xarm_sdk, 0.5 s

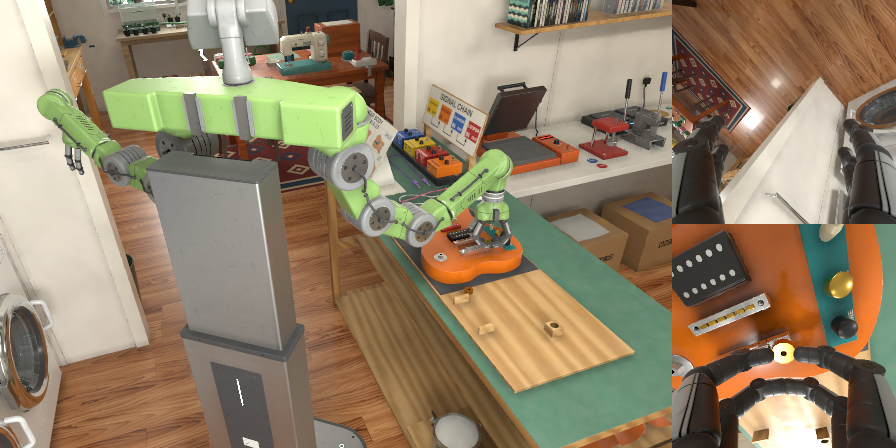R 451 -519 84, -13 -4 -99, 32 -95 0, 18, tips 18 -17 130, 18 17 131, -18 5 129, -18 -5 129. L 331 792 304, 49 23 -84, -87 19 -45, 126, tips 18 74 147, 18 -74 147, -18 -74 147, -18 74 147. Base. Camera -885 -552 966, 79 31 -52, 33 -94 -5
right.set_servo_cartesian([451.0, -519.4, 84.3, 179.9, 7.8, 18.8])
right.set_gripper_position(121)
right.move_thumb(17.9, -16.7, 130.5)
right.move_index(18.4, 17.3, 130.8)
right.move_middle(-18.4, 5.1, 129.0)
right.move_ring(-18.4, -5.0, 129.3)
left.set_servo_cartesian([331.2, 791.8, 304.4, -151.6, 17.2, -93.3])
left.set_gripper_position(850)
left.move_thumb(18.4, 74.0, 146.6)
left.move_index(18.4, -74.1, 146.5)
left.move_middle(-18.4, -74.1, 146.5)
left.move_ring(-18.4, 74.1, 146.5)
base.move(0.0, 0.0, 0.0)

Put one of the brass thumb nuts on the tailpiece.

right.set_servo_cartesian([450.8, -519.4, 82.2, 180.0, 8.0, 19.1])
right.set_gripper_position(134)
right.move_thumb(18.2, -17.8, 130.5)
right.move_index(18.4, 18.2, 130.8)
right.move_middle(-18.4, 6.4, 129.3)
right.move_ring(-18.4, -6.2, 129.6)
left.set_servo_cartesian([331.9, 791.4, 304.6, -151.6, 17.3, -93.4])
base.move(0.0, 0.1, 0.0)
